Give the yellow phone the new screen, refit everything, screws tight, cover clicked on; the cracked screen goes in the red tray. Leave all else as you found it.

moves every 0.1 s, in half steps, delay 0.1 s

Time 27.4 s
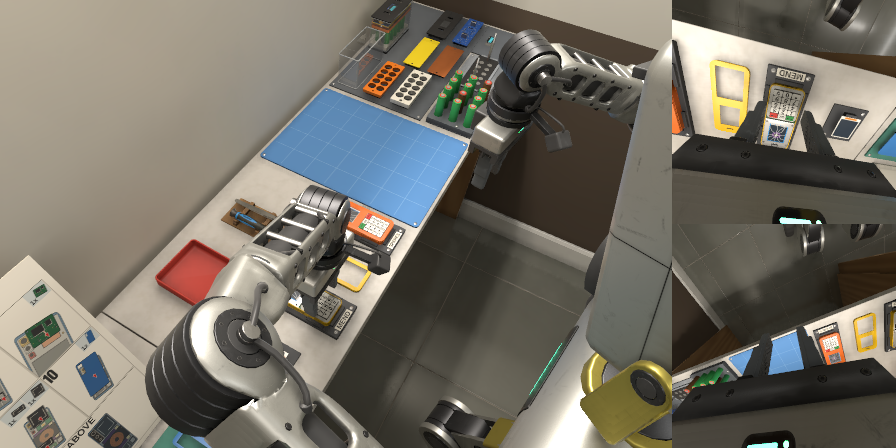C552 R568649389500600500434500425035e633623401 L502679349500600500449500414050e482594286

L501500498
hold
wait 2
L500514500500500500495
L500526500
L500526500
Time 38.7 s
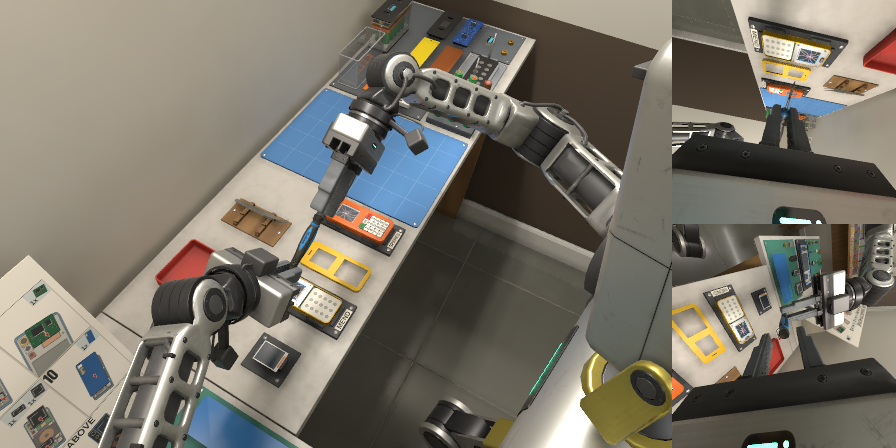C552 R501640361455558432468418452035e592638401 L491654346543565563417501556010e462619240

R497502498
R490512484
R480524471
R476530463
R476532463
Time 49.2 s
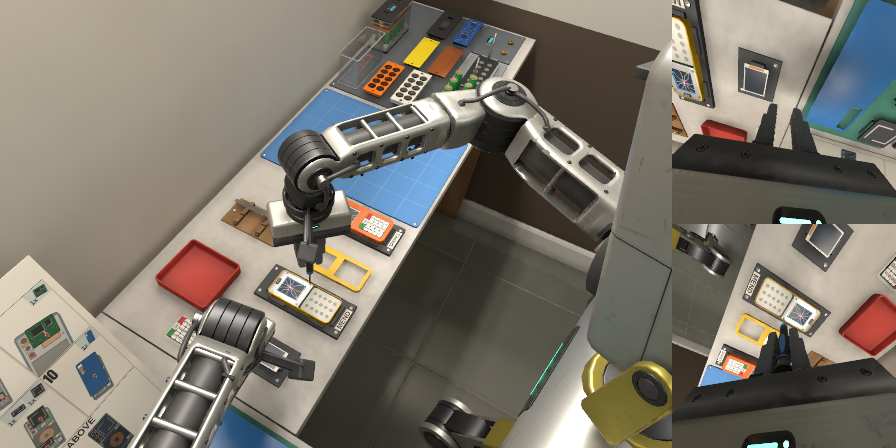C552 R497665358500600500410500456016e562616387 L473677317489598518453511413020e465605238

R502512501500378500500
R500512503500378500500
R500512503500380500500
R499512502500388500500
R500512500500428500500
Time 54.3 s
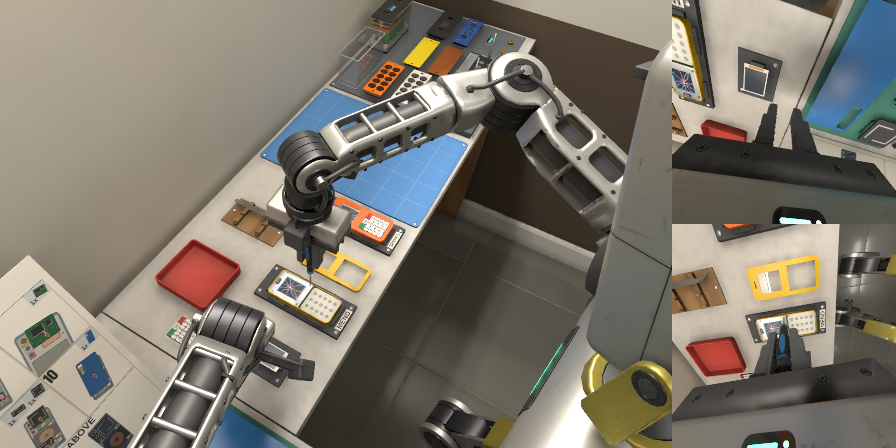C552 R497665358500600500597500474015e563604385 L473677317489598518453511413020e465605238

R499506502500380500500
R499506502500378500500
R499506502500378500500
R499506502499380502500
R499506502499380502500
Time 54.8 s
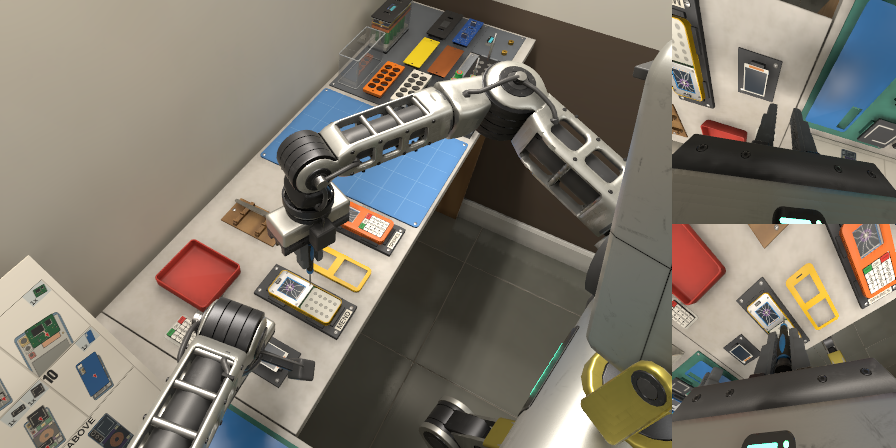C552 R497665358500600500567500574015e563609386 L473677317489598518453511413020e465606238

R498506499500378500500
R498506499500378500500
R498506499500380500500
R500506500498380499500e499510502
R500506500498378499500
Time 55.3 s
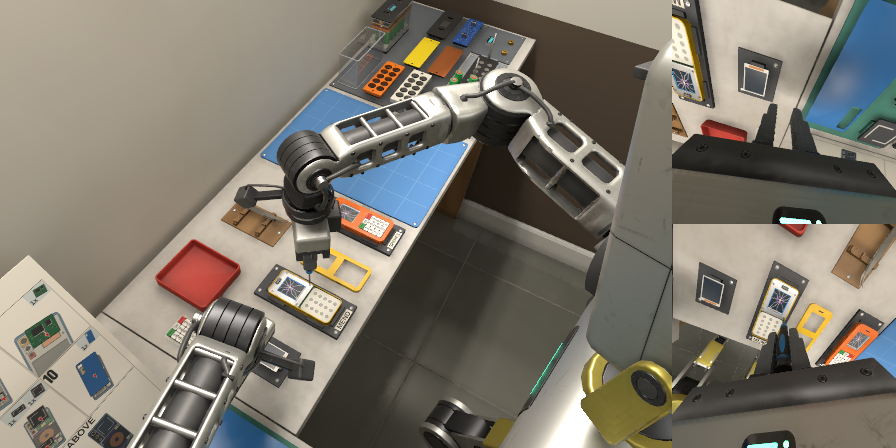C552 R497665358500600500464499593015e563611387 L473677317489598518453511413020e465605238

R500506500498378499500
R500506500500380500500
R500506500500380500500
R500506500500378500500
R502506501498378499500
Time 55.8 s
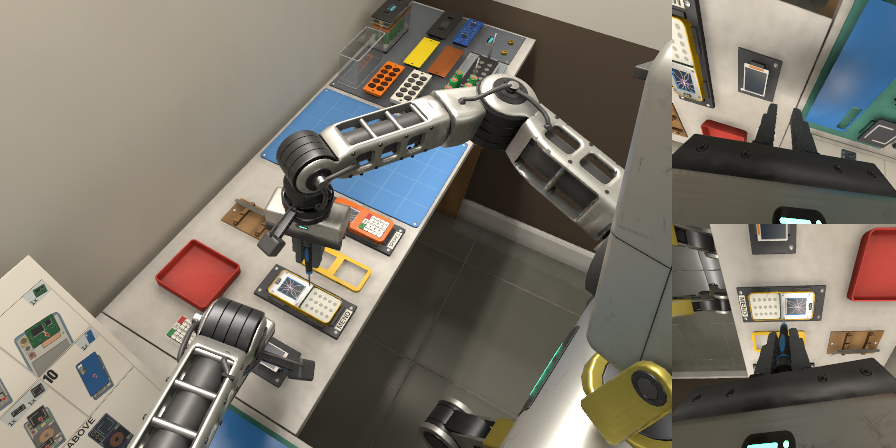C552 R497665358500600500401500510015e562614387 L473677317489598518453511413020e465605238

R502506501500380500500
R502506501500380500500
R500506500500380500500
R500506500500378500500
R500506500500378500500e500500500
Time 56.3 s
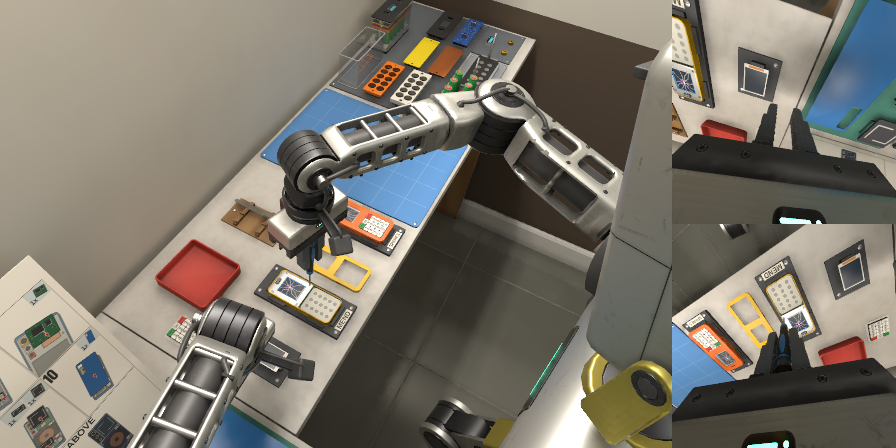C552 R497665358500600500446500416015e562616387 L473677317489598518453511413020e465605238

R500506500500380500500
R500506500500388500500
R500506500500428500500
R500506500500472500500
hold
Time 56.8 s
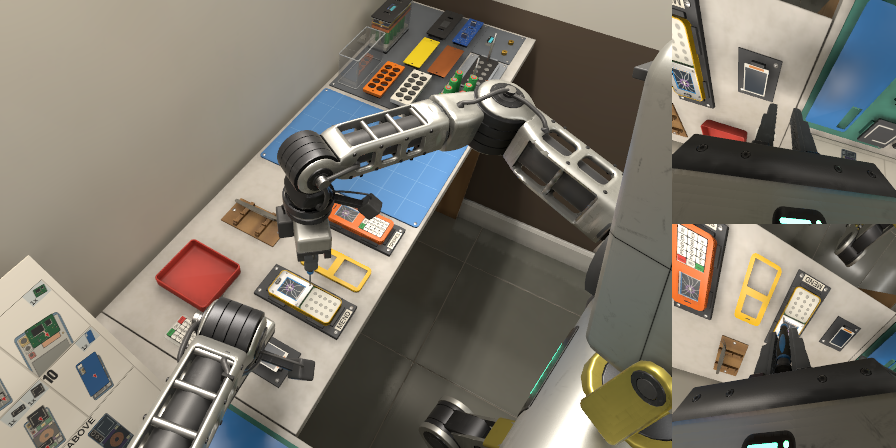C552 R497665358500600500518500402015e562616387 L473677317489598518453511413020e465606238

hold
R500500500
R500494500498506499500
R500494500500548500500
R499496502500594500500
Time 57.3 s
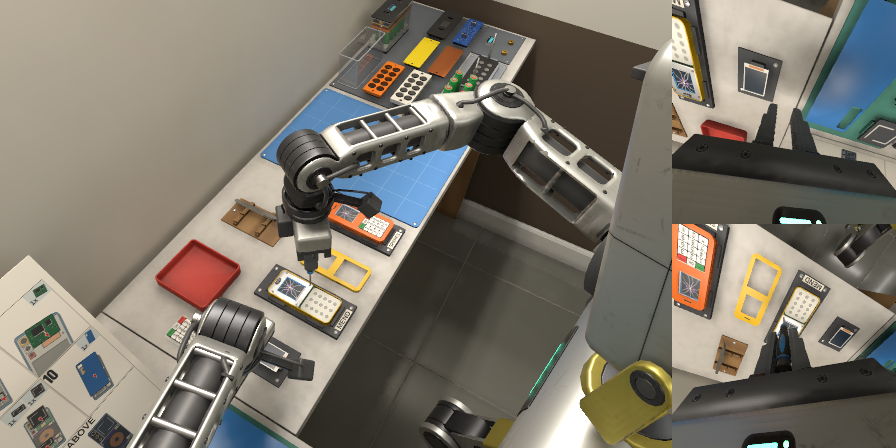C552 R497664358500600500504500400015e562616387 L472677317489598518453511413020e465606238

R499500502500614500500
R500500500500618500500
R500500500500620500500
R500500500500620500500
R500500500500620500500
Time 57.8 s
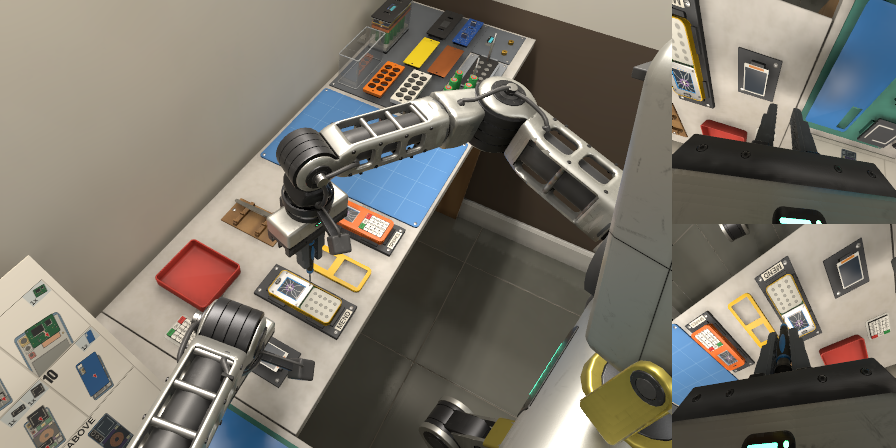C552 R497664358500600500414500449015e562614387 L472677317489598518453511413020e465606238

R500500500500620500500
R500500500500620500500e503488500
R499500502500620500500
R499500502500620500500
R500500500500620500500
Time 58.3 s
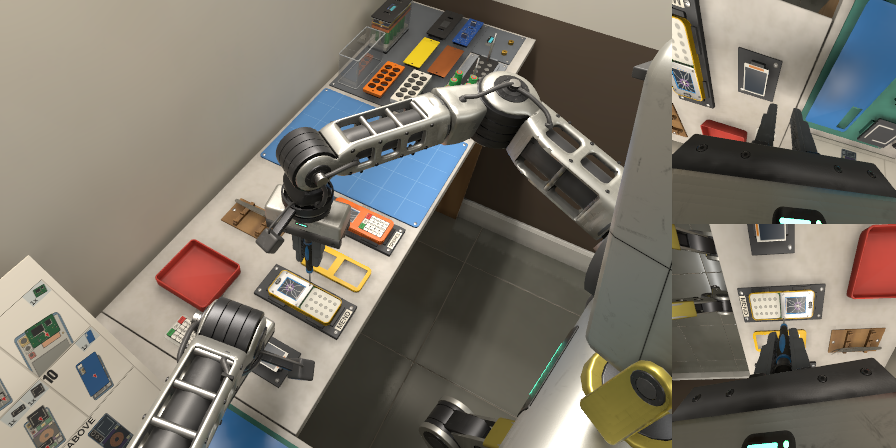C552 R497664358500600500416500554015e563612387 L472677317489598518453511413020e465606238

R502500501502620501500
R502500501502620501500
R500500500500620500500
R500500500500620500500e502484497
R500500500500620500500
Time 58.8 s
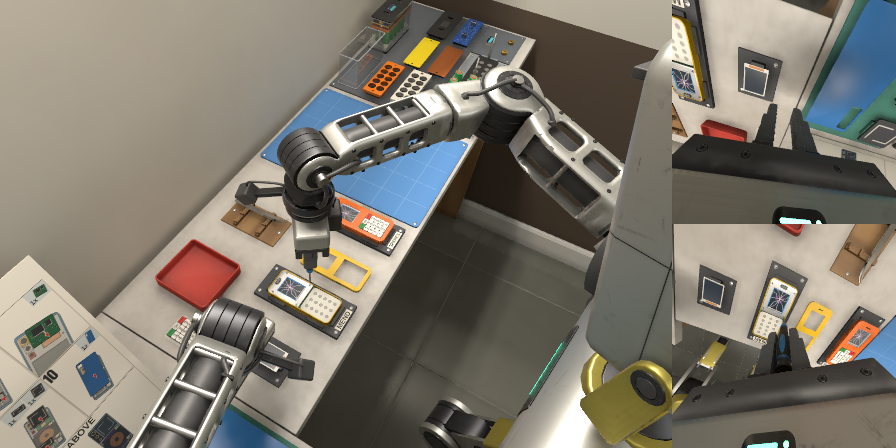C552 R497664358500600500510500599015e563609386 L472677317490598518453511413020e465606238

R500500500500620500500
R500500500500620500500
R502500501500620500500
R503500500500620500500
R500500500500620500500
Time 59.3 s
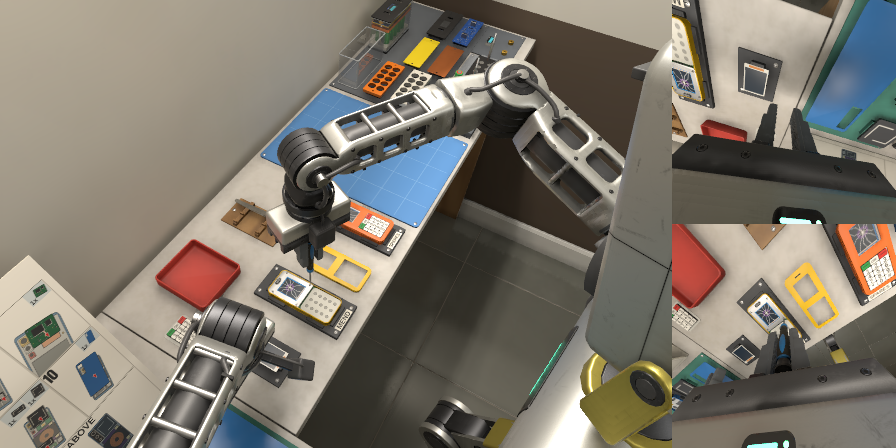C552 R497664358500600500593500536015e564606386 L472677317489598518453511413020e465606238

R500500500500620500500e501478493
R500500500500620500500
R501498498500620500500
R501500498500612500500
R500500500500570500500
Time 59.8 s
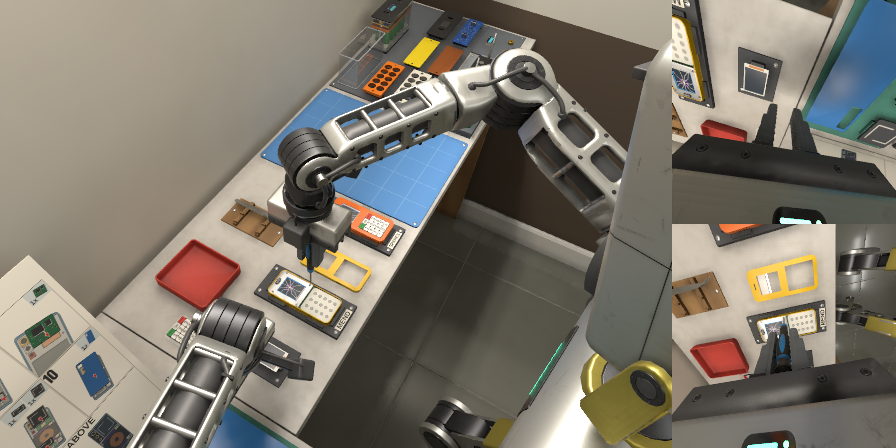C552 R497664358500600500575500434015e564601384 L472677317489598518453511413020e465606238

R500500500500526500500
hold
hold
R500502500
R498506499
R498508499
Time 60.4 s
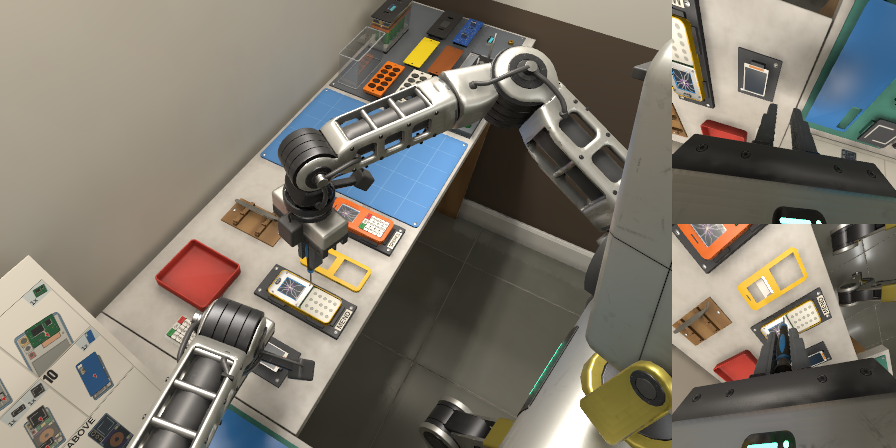C552 R497665358500600500567500426015e564601384 L472677317489598518453511413020e465606238

R499506502500492500500
R499506502500452500500
R499506502500406500500
R499506502500384500500
R500506503500380500500
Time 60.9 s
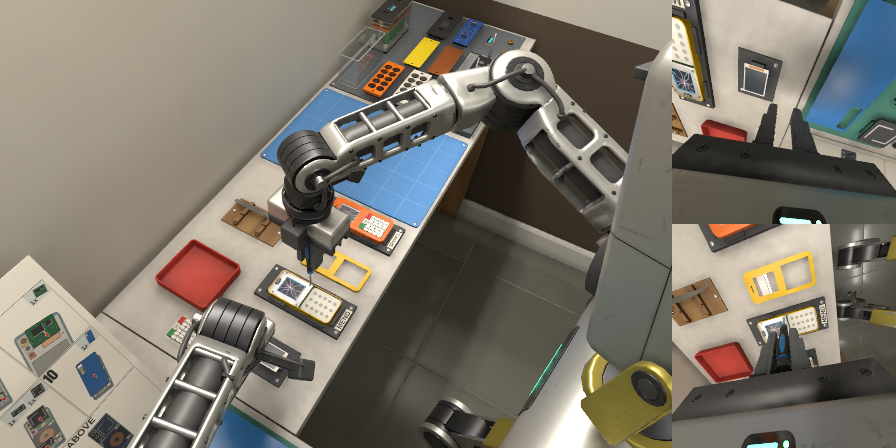C552 R497665358501600500596500473015e563604385 L473677317489598518453511413020e465606238

R499506502499378502500
R499506502500378500500
R499506502500378500500
R499506502500378500500
R499506502499378502500
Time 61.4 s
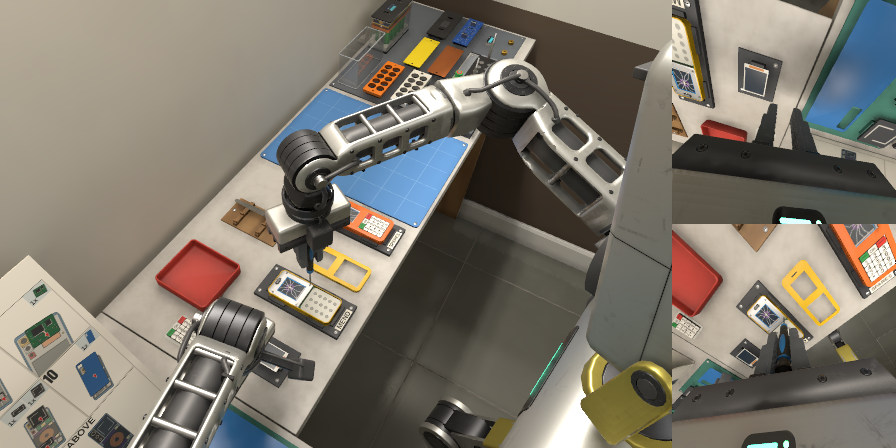C552 R497665358500600500575500566015e563608386 L473677317489598518453511413020e465606238

R498506499499378502500
R498506499500378500500
R498506499500378500500e497508500
R500506500500378500500
R500506500499380502500
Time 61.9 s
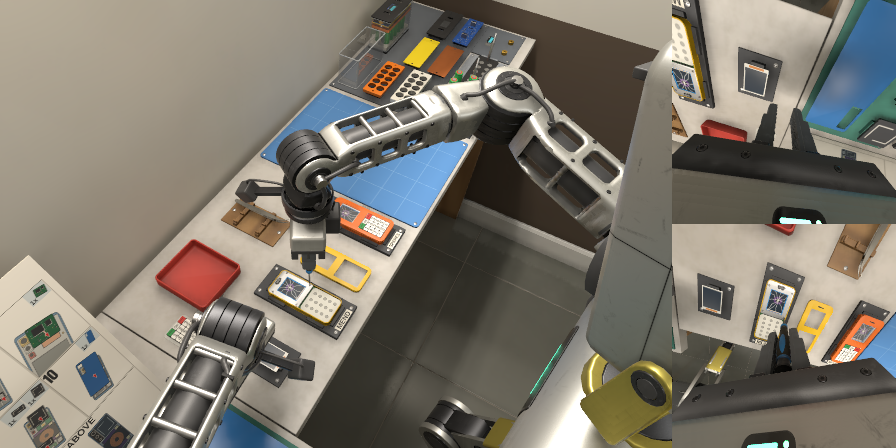C552 R497665358500600500475500597015e563610387 L473677317489598518453511413020e465606238

R500506500500380500500
R500506500500378500500
R500506500500378500500
R501506498498378499500
R501506498498378499500
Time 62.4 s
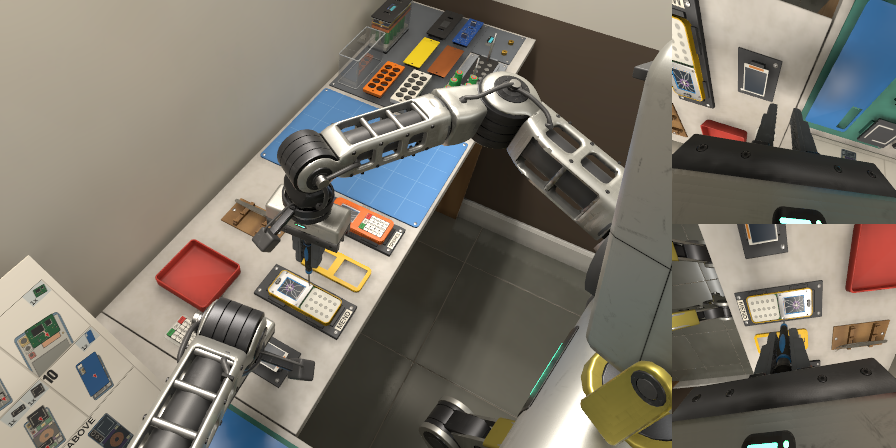C552 R497665358499600500402499522015e563613387 L473677317489598518453511413020e465606238

R501506498501378498500
R503506500501378498500
R503506500498378499500
R502506501498378499500
R502506501501378498500
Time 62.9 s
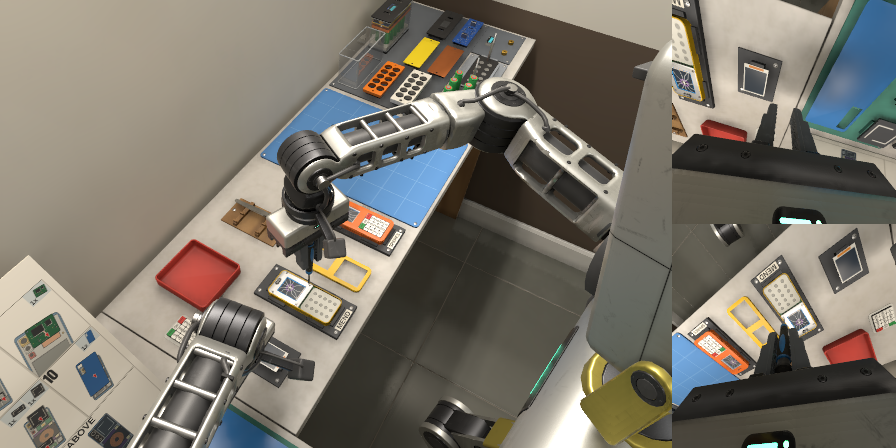C552 R497665358500600500437499422016e563616387 L473677317489598518453511413020e465606238

R502506501501378498500e500502500
R502506501501388498500
R502506501500428497500
hold
R502506501500494500500
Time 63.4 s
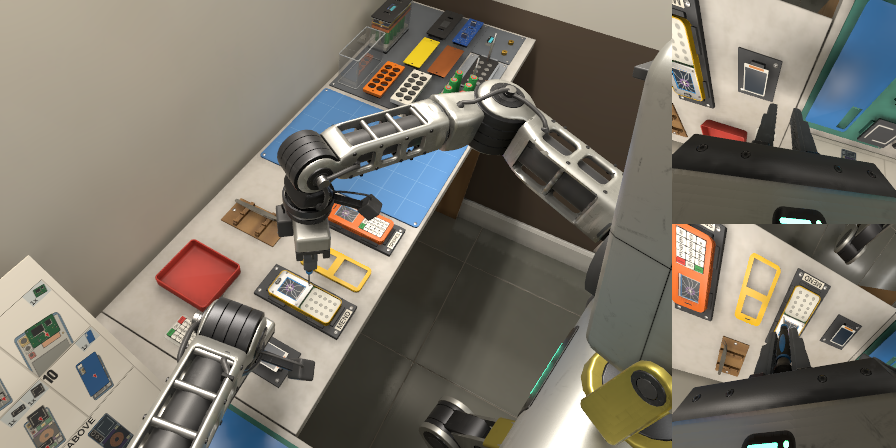C552 R497665358500600500518500402015e562616387 L473677317489598518453511413020e465605238

R503506500500498500500
hold
R500504500
R500500500
R500496500498508499500
